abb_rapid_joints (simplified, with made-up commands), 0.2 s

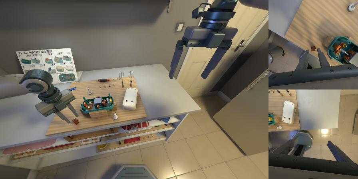R joints 126 47 -92 117 -57 100 -107, 451 -224 1194, 0 0 -100, 0 -100 0, 128. L joints 105 74 -104 139 93 -87 118, 394 351 945, 0 0 -100, 80 -60 0, 36. Torso joints 677. Base. Camera 137 1 1407, 73 0 -69, 0 -100 0
T_ROB_R: MoveAbsJ [126.0,47.0,-91.7,117.5,-56.6,100.1,-106.8], v10, fine, tool0;
T_ROB_R: g_MoveTo 128.0;
T_ROB_L: MoveAbsJ [104.8,73.6,-104.4,139.0,92.6,-86.7,117.7], v10, fine, tool0;
T_ROB_L: g_MoveTo 35.8;
Set_torso [677.0];
Set_base [0.0,0.0,0.0];

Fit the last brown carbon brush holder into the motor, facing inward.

T_ROB_L: MoveAbsJ [103.3,74.0,-105.2,139.5,90.2,-85.4,116.9], v50, fine, tool0;
